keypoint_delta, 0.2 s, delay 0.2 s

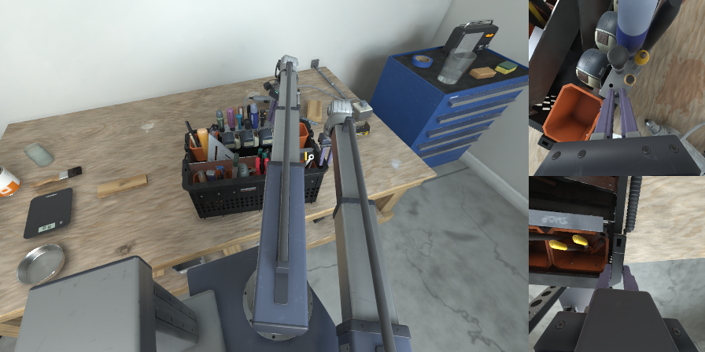R 236 695 626, 0 100 0, 99 0 16, 21. L 32 680 865, -27 93 -24, -67 0 74, 9. Camera 934, 0 78 62, 100 0 0

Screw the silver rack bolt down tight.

R500500500504500500495500499 L506500491498500516477499522
